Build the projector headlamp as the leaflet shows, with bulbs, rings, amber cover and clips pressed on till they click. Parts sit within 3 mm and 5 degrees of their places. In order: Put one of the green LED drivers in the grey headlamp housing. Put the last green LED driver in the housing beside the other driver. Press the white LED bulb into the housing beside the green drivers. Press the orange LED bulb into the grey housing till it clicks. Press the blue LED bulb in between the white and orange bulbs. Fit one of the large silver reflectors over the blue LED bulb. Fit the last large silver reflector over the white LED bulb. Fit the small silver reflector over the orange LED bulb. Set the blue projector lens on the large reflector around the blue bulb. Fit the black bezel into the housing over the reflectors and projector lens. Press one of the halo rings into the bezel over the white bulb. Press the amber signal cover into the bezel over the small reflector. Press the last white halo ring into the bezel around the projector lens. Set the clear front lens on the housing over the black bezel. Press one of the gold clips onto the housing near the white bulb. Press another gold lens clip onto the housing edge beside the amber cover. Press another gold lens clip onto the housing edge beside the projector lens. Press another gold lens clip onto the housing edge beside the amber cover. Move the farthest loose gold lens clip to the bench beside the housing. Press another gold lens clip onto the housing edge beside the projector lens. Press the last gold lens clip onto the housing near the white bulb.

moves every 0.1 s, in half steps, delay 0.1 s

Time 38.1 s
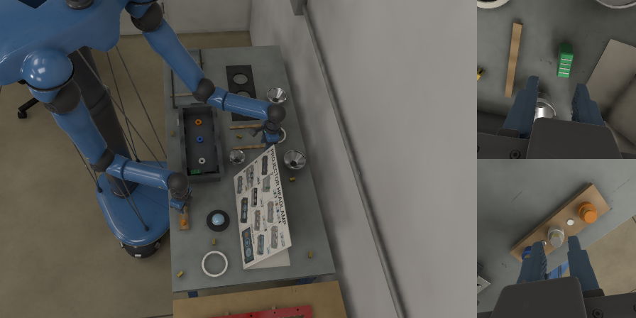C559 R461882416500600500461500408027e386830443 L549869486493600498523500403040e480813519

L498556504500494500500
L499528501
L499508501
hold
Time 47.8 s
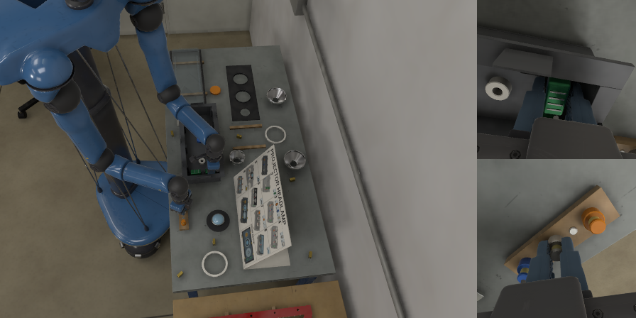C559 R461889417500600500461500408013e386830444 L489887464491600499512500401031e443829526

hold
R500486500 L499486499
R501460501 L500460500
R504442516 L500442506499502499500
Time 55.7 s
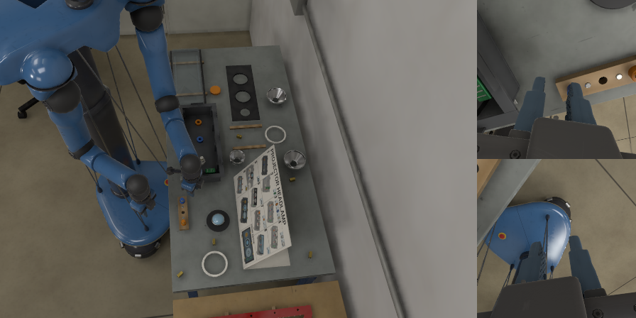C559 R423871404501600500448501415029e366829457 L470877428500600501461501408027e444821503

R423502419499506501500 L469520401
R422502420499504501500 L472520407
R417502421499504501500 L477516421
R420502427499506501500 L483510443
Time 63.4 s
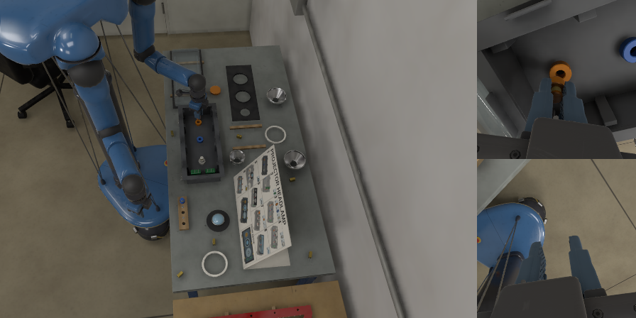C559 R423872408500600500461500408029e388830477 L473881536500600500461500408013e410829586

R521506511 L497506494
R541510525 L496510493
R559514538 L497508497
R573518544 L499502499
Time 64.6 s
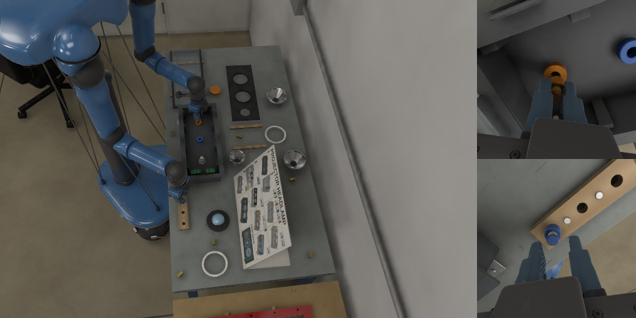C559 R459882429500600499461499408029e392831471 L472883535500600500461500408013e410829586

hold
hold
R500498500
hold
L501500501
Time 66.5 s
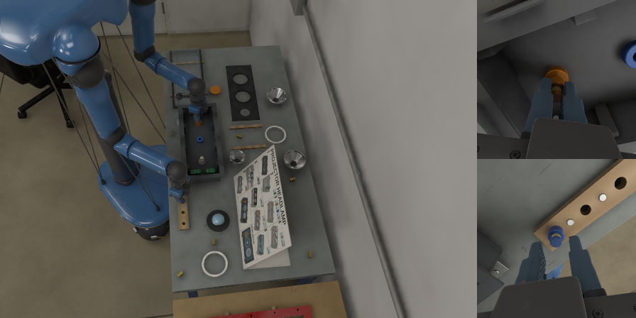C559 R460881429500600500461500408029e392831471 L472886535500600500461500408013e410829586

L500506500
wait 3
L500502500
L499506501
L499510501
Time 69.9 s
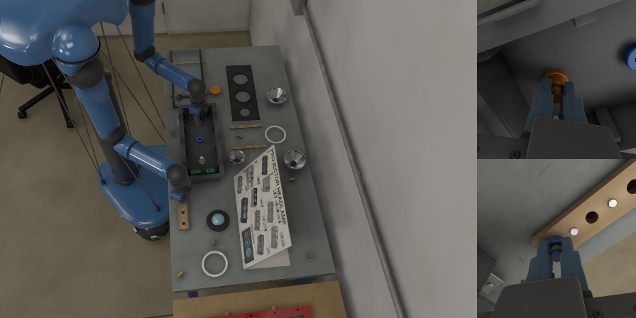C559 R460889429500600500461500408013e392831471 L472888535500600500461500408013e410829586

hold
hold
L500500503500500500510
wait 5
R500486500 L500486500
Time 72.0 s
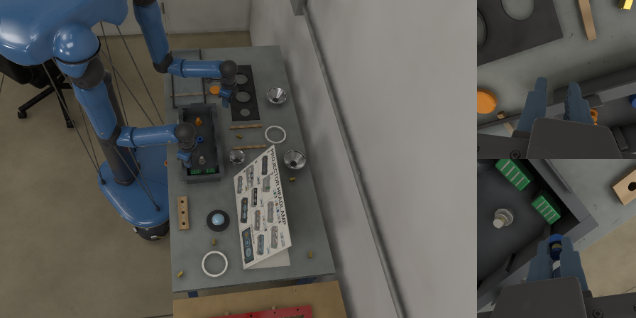C559 R467868467500600499461499408013e390831472 L511870548500600500461500408023e439829570

R520528596 L598518530
R520530596 L596518529
R521530597 L595516530
R520530596 L595516530
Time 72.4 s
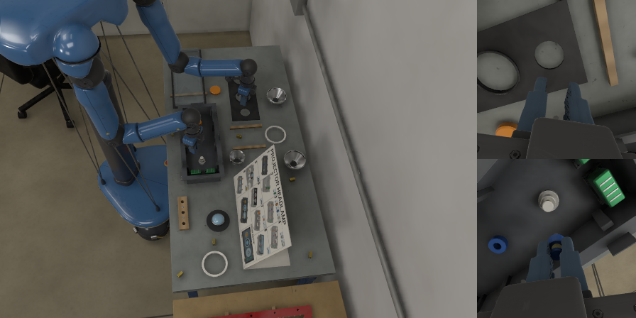C559 R470873486500600499461499408013e393831473 L530873554499600500461500408023e452826569

R520532596 L596516529
R517532584 L596516529
R513532561 L595516530
R507526537 L585514525
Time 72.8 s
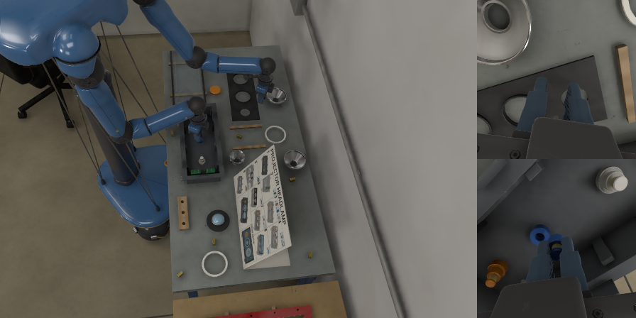C559 R474880505500600499461499408013e401830476 L551877561499600500460500408023e472817570

L568510519
R500502503500502500500 L542506510
L517502504
R500498500500500500500
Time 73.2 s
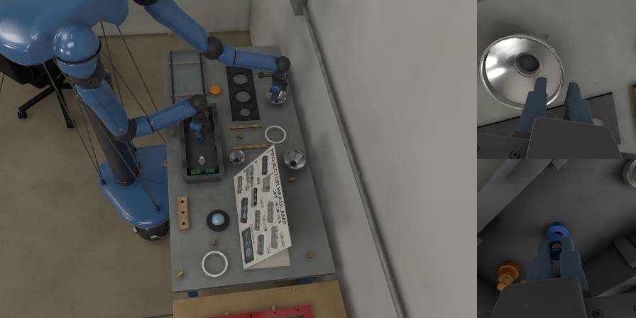C559 R475883510500600500461500408013e403830478 L566879565499600500460500408023e488804571

R500498500
hold
hold
hold
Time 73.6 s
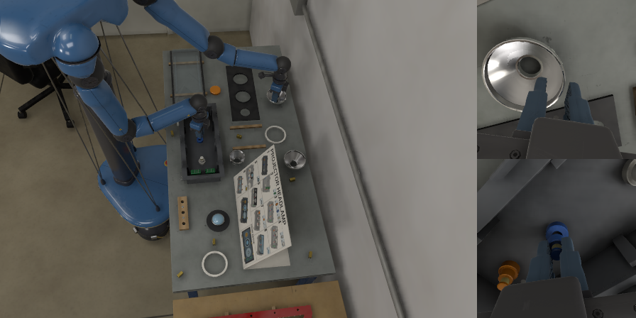C559 R475883510500600500461500408013e403830478 L566879566500600500460500408023e488804571

R499502499 L499500499
hold
R500500500 L499500499
hold
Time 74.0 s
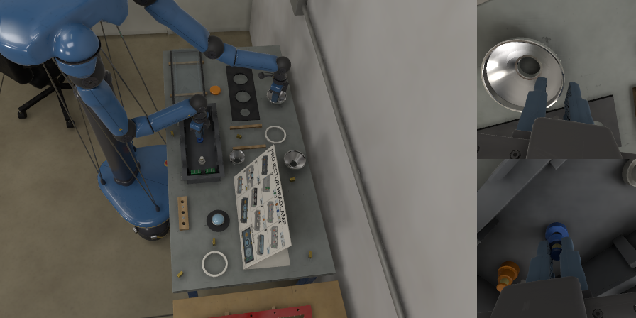C559 R475883510500600500461500408013e403830478 L566880565500600500460500408023e488804571

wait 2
R499502499
R499504499
R499506499
R499508499
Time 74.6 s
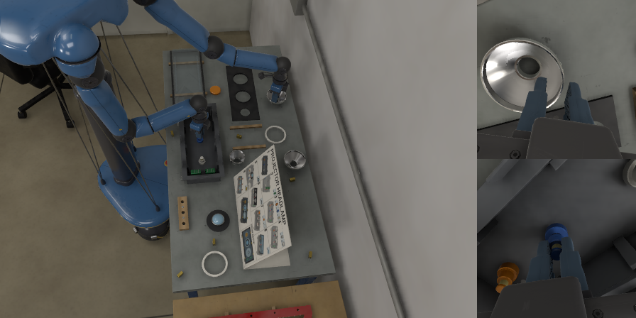C559 R475884510500600500461500408013e403830478 L566880565500600500460500408023e488804571

R500508500
R500508500
R500510500
R500510500
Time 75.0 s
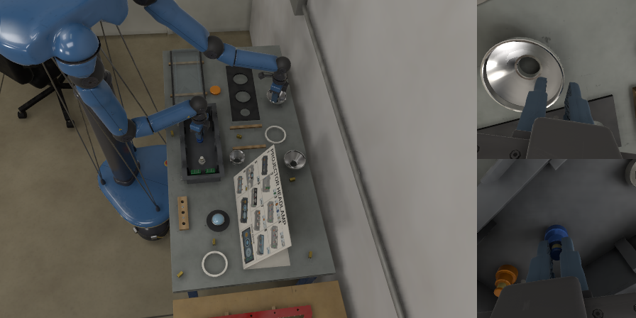C559 R475886510500600500461500408013e402830478 L566880565500600500460500408023e488804571

R500508500
R500508500
R500500500
hold
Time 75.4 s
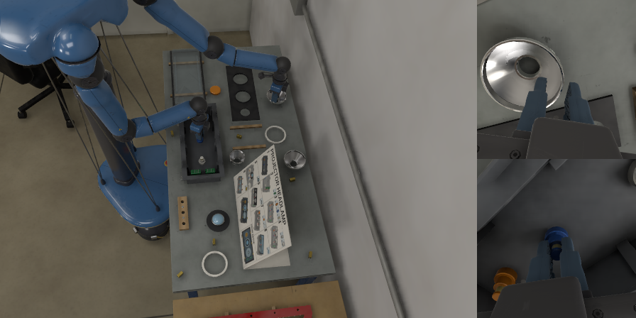C559 R475887510500600500461500408013e402830478 L566880565500600500460500408023e488804571

hold
hold
hold
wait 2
R500496500
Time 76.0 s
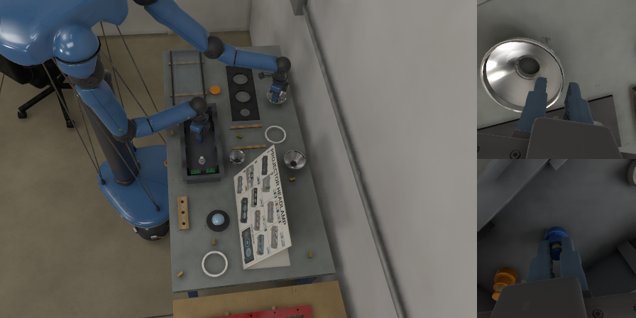C559 R475887510500600500461500408013e402830478 L566880565500600500460500408023e488804571

R500490500
R500488500
R499488499
R499488499
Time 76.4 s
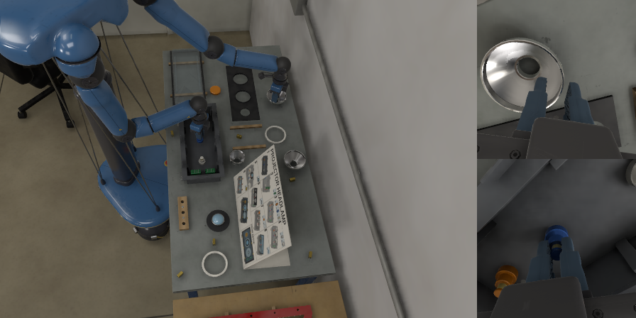C559 R475885510500600500461500408013e402830477 L566880565500600500460500408023e488804571

R500490500
hold
hold
R500504500
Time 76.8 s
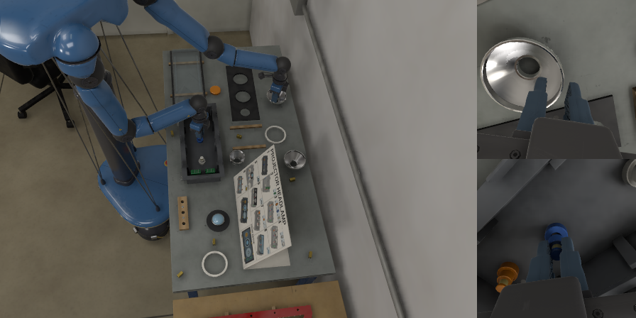C559 R475883510500600500461500408013e402830478 L566880565500600500460500408023e488804571

R500508500
R500508500
R500508500
R500508500
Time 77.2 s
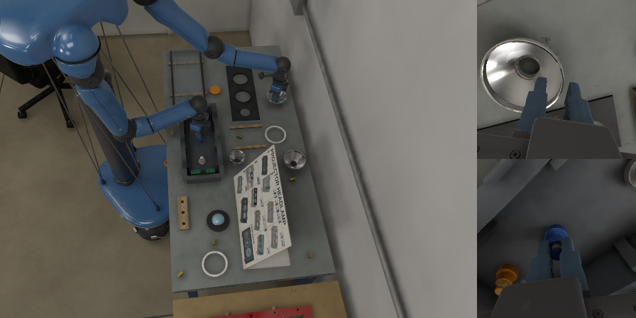C559 R475885510500600500461500408013e402830478 L566880565500600500460500408023e488804571

R500508500
R500508500
R500508500
hold
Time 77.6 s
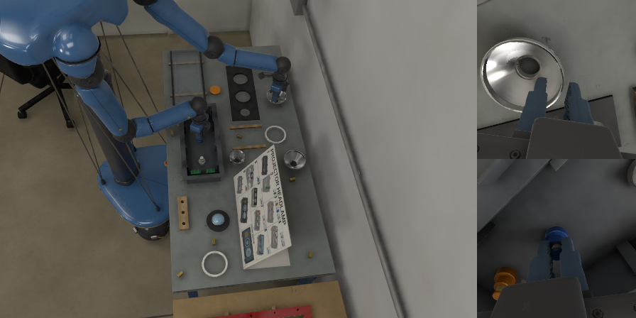C559 R475887510500600500461500408013e402830478 L566880565500600500460500408023e488804571

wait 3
R499506499
R501506499
R499506499
hold
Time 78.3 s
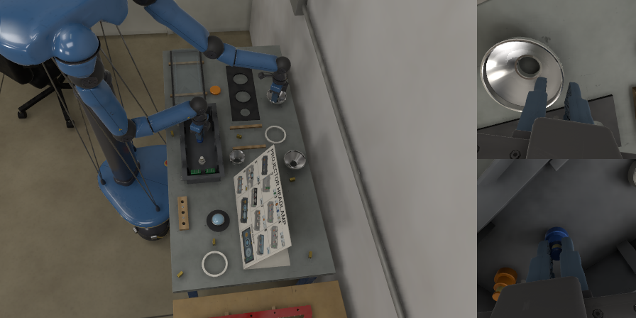C559 R475887510500600500461500408013e403830478 L566880565500600500460500408023e488804571

R500506500
R501506501
R501506499
hold
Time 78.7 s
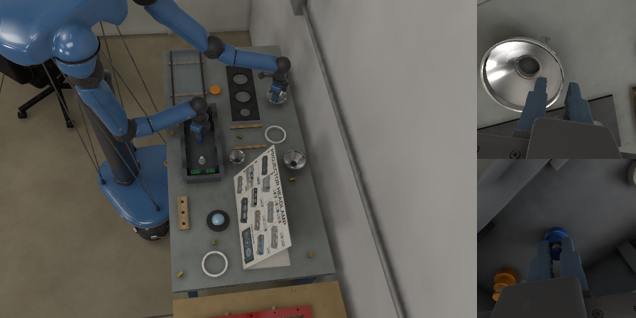C559 R475887510500600500461500408013e403830478 L566880565500600500460500408023e488804571

R503504497
R502504496
R499506496
hold
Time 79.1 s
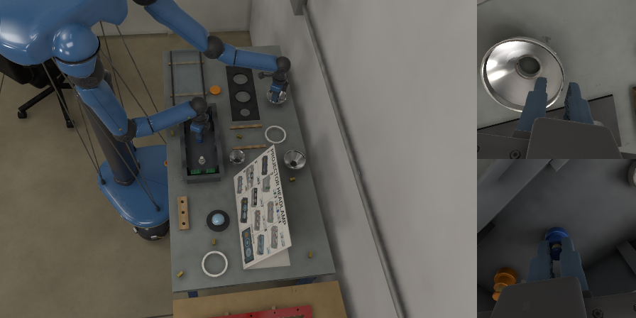C559 R475887510500600500461500408013e402830477 L566880565500600500460500408023e488804571

hold
R496506498
hold
R497506500
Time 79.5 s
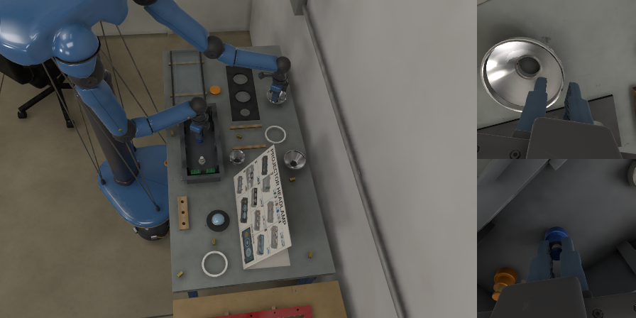C559 R475887510500600500461500408013e402830477 L566880565500600500460500408023e488804571

R497506503
hold
R500506503
R500506503
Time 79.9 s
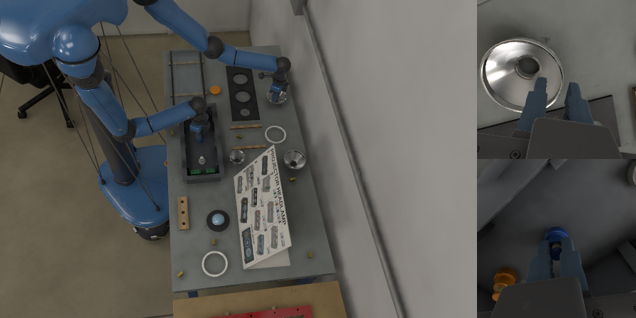C559 R475887510500600499461500408013e402830478 L566880565500600500460500408023e488804571

R501506504
hold
R503506503
R504506502
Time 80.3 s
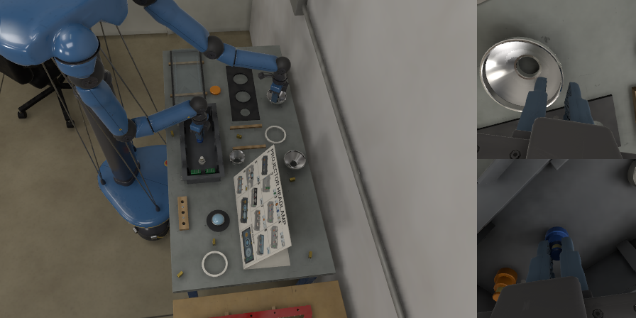C559 R475887510500600499461499408013e403830478 L566880565500600500460500408023e488804571

R506504500
hold
R507506499
R506506497
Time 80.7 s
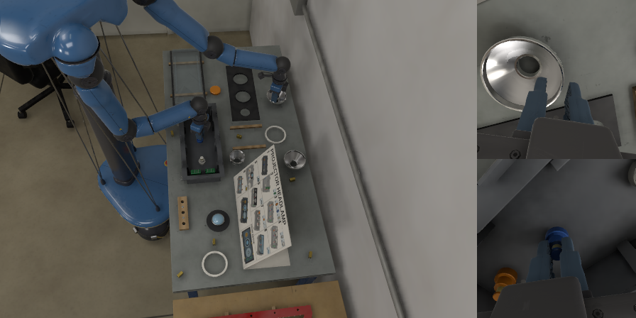C559 R475887510499600500461499408013e403829478 L566879565500600500460500408023e488804571

R506504495
hold
R505506493
hold
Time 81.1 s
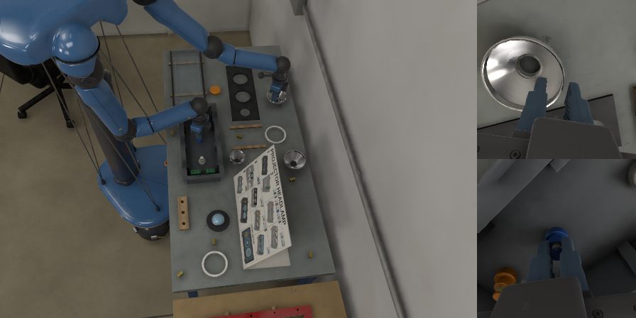C559 R475887510499600500461500408013e403830478 L566880566500600500460500408023e488804571

R502506493
R500506492
R499506493
R499506493
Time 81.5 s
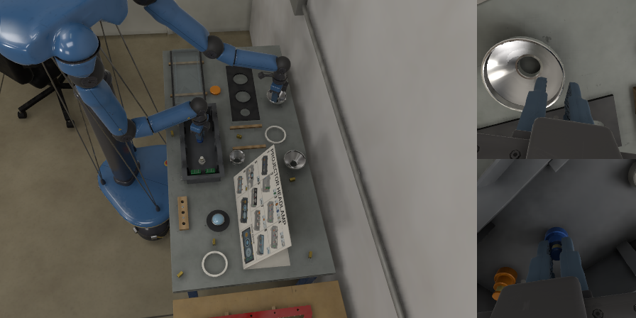C559 R475887510500600501461501408013e402830477 L566880566500600500460500408023e488804571

R496506493
R495506494
R494506497
hold
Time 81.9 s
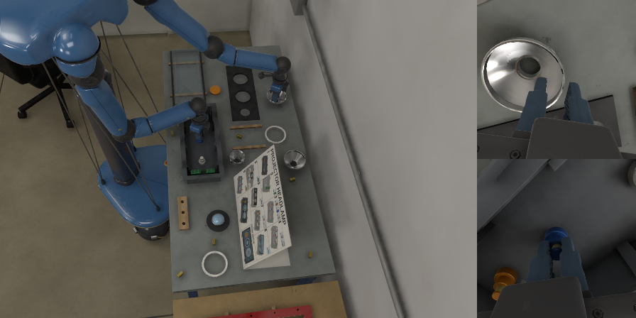C559 R475887510500600501461501408013e402830477 L566880565500600500460500408023e488804571

R493508498
R492508500
R494508503
hold
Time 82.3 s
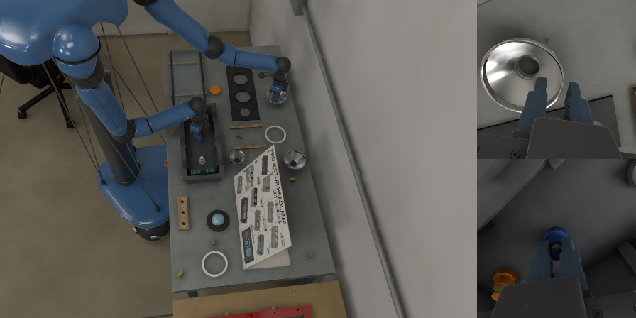C559 R475887510501600500461500408013e402830477 L566880565500600500460500408023e488804571

R497506503
R498506504
R500506506
R501506504
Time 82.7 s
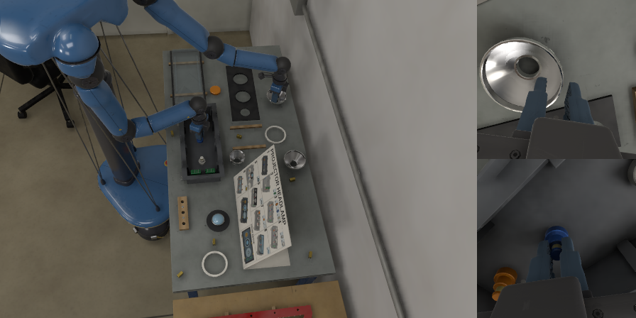C559 R475887510500600499461499408013e402830478 L566880565500600500460500408023e488804571

R504506504
R507506505
hold
R507504502
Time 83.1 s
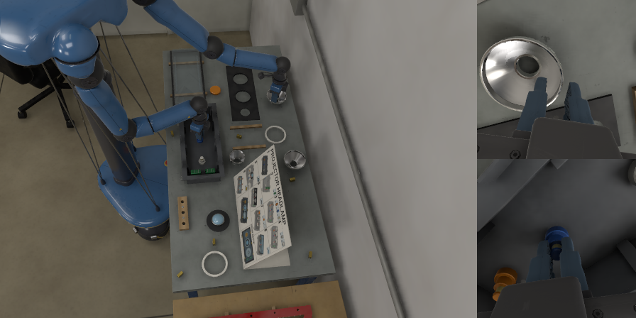C559 R475887510499600499461499408013e403829478 L566879565500600500460500408023e488804571

R510504502
R511504501
R510506499
R509504498
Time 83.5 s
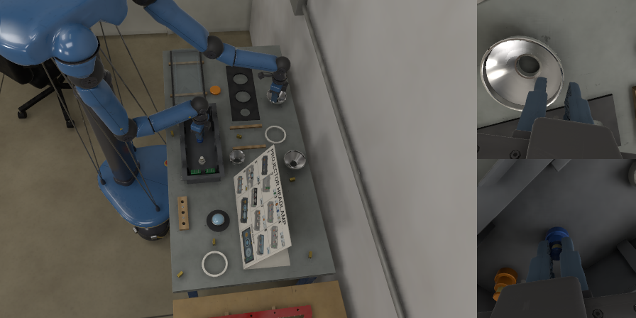C559 R475887510498600499461499408013e404829478 L566879565500600500460500408023e488804571

R506504497
R503504497
R499504499
R499506499
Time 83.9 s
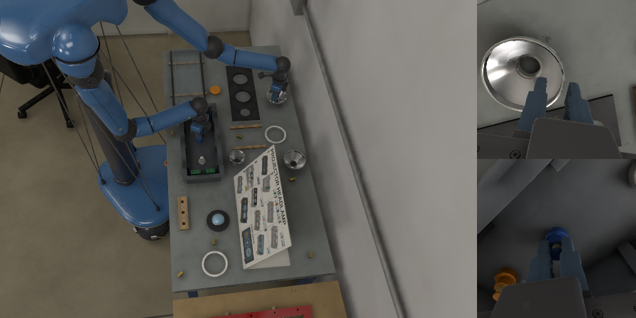C559 R475887510499600500461500408013e403830478 L566880565500600500460500408023e488804571

R496506498
hold
R496506498
hold
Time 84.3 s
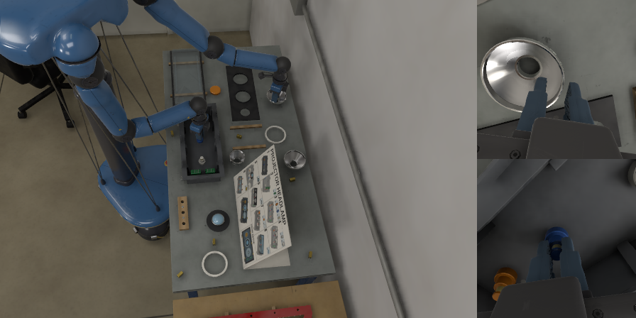C559 R475887510500600500461500408013e402830477 L566880565500600500460500408023e488804571

R497506497
R496506496
R493506495
hold
R490508495
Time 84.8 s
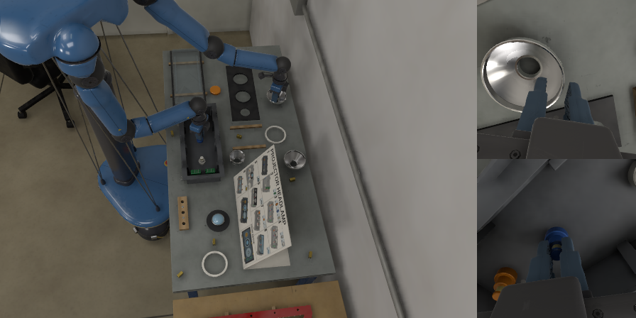C559 R475887510501600500461501408013e402830477 L566880565500600500460500408023e488804571

R489508494
R487508495
R487506498
R487508498
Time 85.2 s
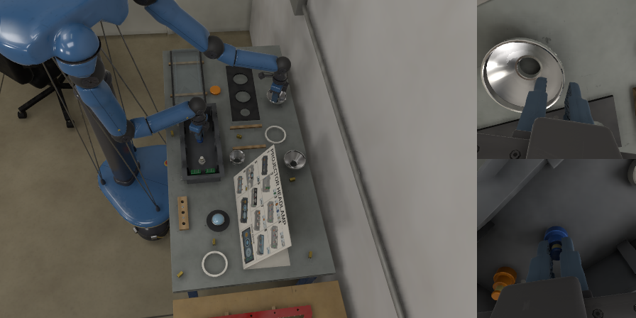C559 R475887510501600500461501408013e401830477 L566880565500600500460500408023e488804571

hold
R489508499
R490508501
hold
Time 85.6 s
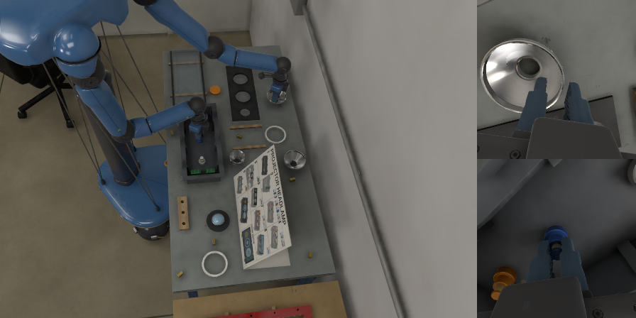C559 R475887510501600500461500408013e401830477 L566880565500600500460500408023e488804571

R493508501
hold
R492508500500504503500
R493508501
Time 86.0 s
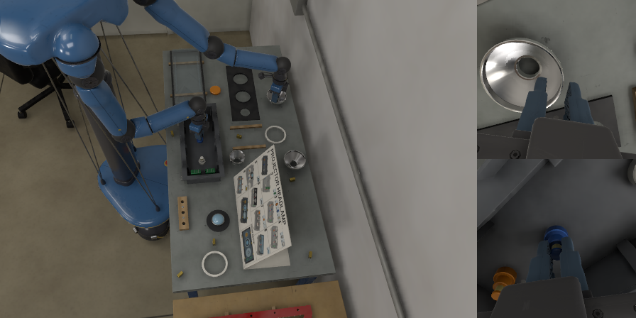C559 R475887510501600500460500408013e401830477 L566880565500600500460500408023e488804571

R494506503501498501500
R493506501501492501500
R494508500
R496508501500500503500
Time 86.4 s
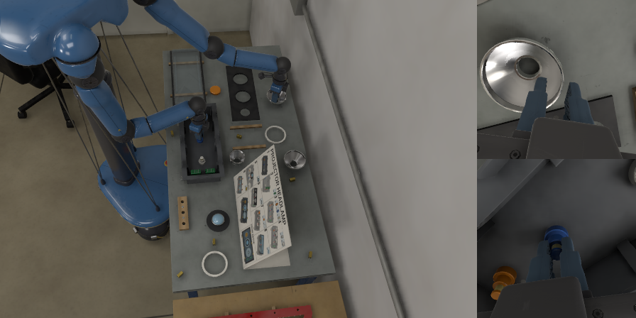C559 R475887510501600500462501407013e401830477 L566880565500600500460500408023e488804571

R494506503500506503500
R496506501501506501500
R494506500501500501500
R494508503501494501500
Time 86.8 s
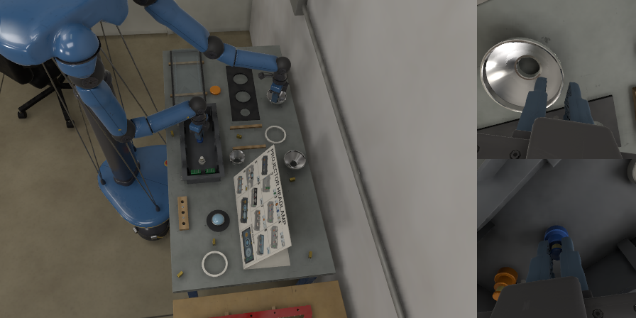C559 R475887510501600500460500408013e402830477 L566880565500600500460500408023e488804571

R494506503499494501500
R496506501500498503500
R494506503501504501500
R494506503501506501500
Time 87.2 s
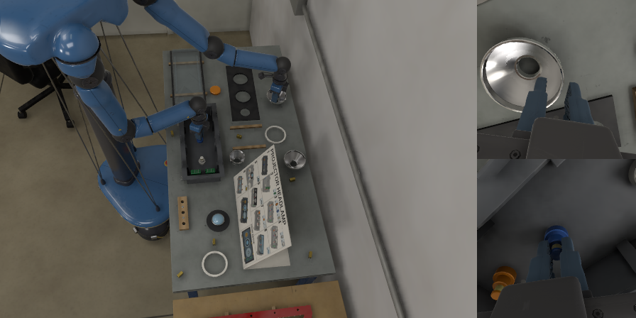C559 R475887510500600500461500408013e402830477 L566880565500600500460500408023e488804571

hold
R496508504501496501500
R496506504501492501500
R496506504501496501500
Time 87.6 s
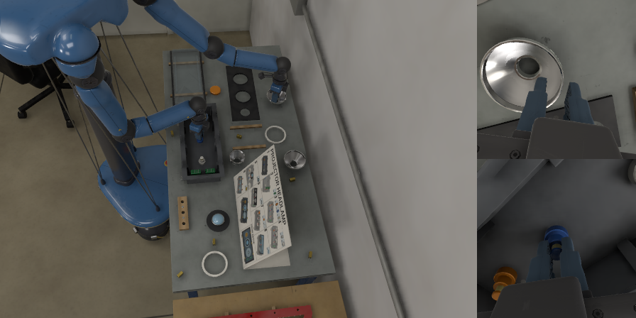C559 R475887510500600500461500408013e402830477 L566880565500600500460500408023e488804571

R498506504501504501500
R498506504501508501500
hold
R497506503500496500500
